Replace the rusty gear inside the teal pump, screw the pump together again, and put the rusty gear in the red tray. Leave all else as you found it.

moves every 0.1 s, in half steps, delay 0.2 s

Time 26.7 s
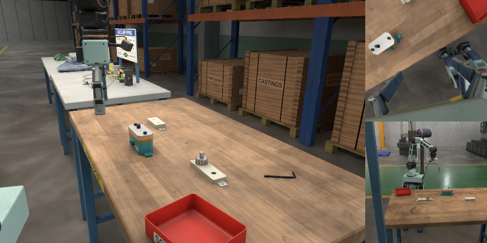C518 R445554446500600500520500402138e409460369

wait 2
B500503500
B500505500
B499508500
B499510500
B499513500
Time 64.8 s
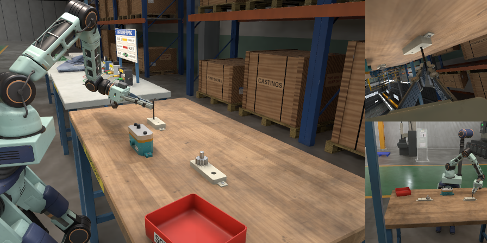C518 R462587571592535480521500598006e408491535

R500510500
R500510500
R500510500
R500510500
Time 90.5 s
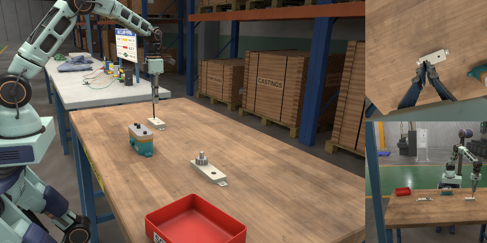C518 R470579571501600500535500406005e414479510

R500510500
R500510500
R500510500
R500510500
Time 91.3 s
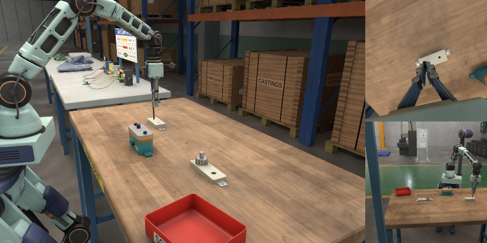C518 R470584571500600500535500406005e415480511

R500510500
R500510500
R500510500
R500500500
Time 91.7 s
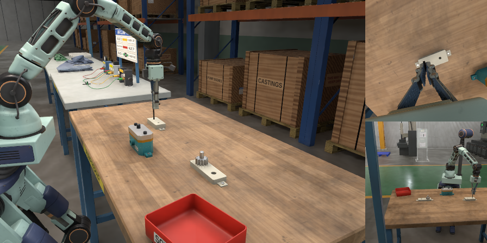C518 R470586571500600500535500406005e416480511

hold
hold
hold
hold
hold
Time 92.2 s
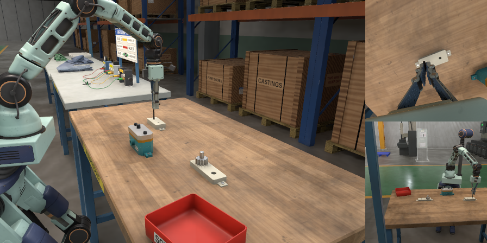C518 R470586571501600500535500406005e416480511

R500500500500500500518
hold
hold
hold
hold
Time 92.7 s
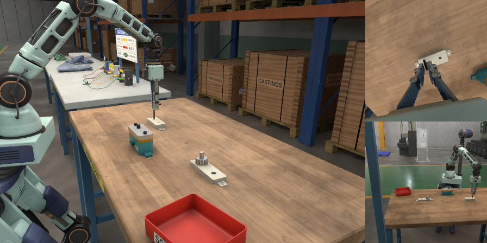C518 R470586571500600500535500406020e416480511

hold
R498496501
R498476501
R499458496500508500494
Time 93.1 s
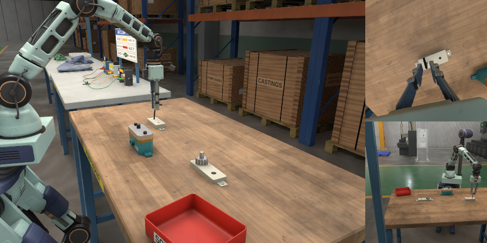C518 R470586571500600500535500406024e416480511

R496456481500542500500
R492468463500574500500
R489482446500594500500
R487492430500604500500
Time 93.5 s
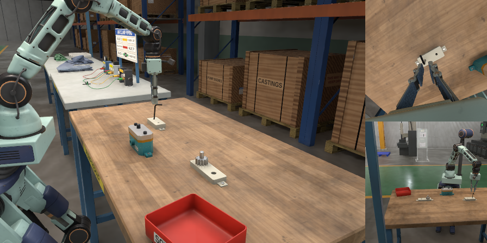C518 R469578568501600500514500401018e412477510

R485498416500606500500
R482500409500608500500
R482500406500608500500
R483498403500608500500
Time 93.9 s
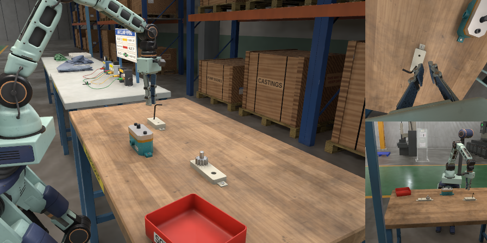C518 R466576552500600500442500419018e403470505

R481498404498606501500
R481500407498606501500
R482502406497608500500
R483504410497602500500
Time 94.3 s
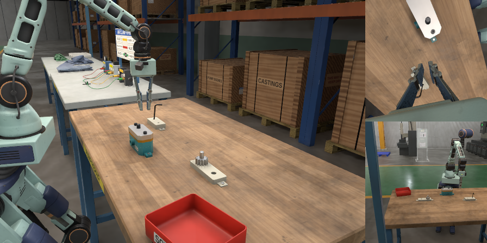C518 R462576531500600500401500487018e394464498

R481514417500596500500
R483522433500578500500
R488532461498546501500
R495534486498518501500
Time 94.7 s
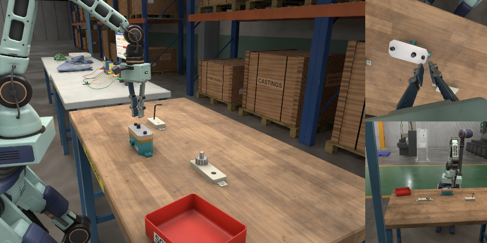C518 R458578512500600501418500558018e387461492

R499524498
hold
hold
hold
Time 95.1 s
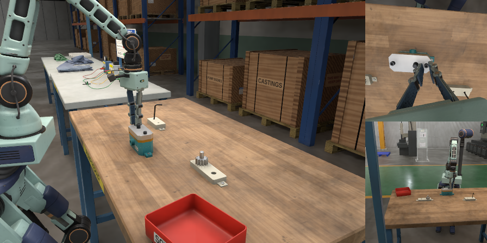C518 R457584509500600500428500569018e388462492

hold
R500500500500492500491
R500500500500452500500
R501500502500410500500
R502500499500388500500
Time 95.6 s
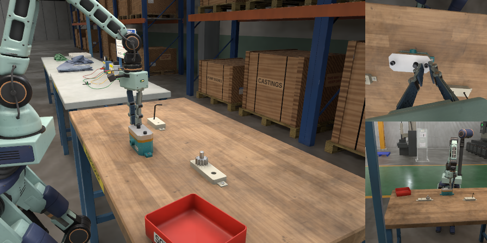C518 R457584509500600500426500567018e388462492

R502500499500382500496
R502500499500386500500
R502500499500384500500
R503500500500382500500
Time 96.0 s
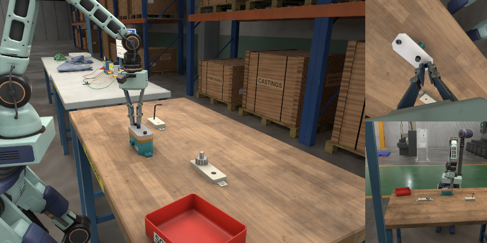C518 R457584509500600500400500497011e388462491

R504500499500384500500
R504500499500384500500
R504500499500384500500
R504500499500386500500
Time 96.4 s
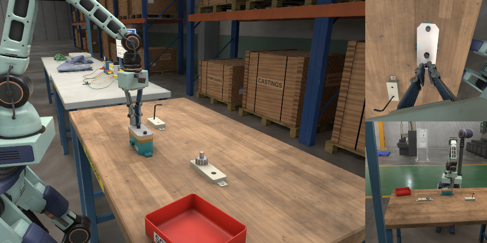C518 R457584509500600500438500422011e389462489

R504500499500386500500
R503500500500384500500
R503500500500384500500
R503500500500384500500
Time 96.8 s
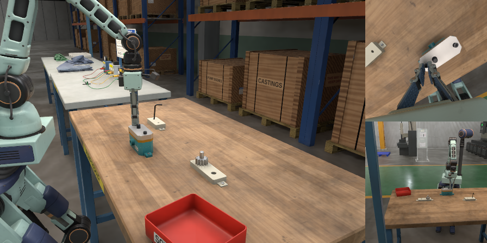C518 R457584509500600500520500402011e389462487

R503500500500384500500
R503500500500384500500
R503500500500384500500
R503500500501384502500
